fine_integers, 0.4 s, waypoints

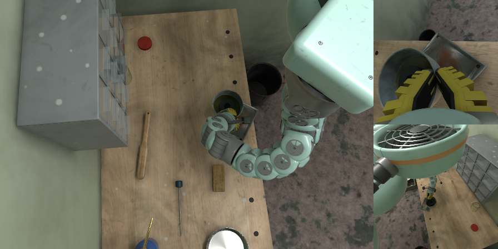R 232 -98 988, -64 11 -77, 45 86 -26, 1. Camera 565 -49 1980, -20 -16 -97, -64 77 1
23194,-9775,98813,-6923,-23447,1069,84

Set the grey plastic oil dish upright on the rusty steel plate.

23688,-4130,97313,-9689,-22409,-13,0
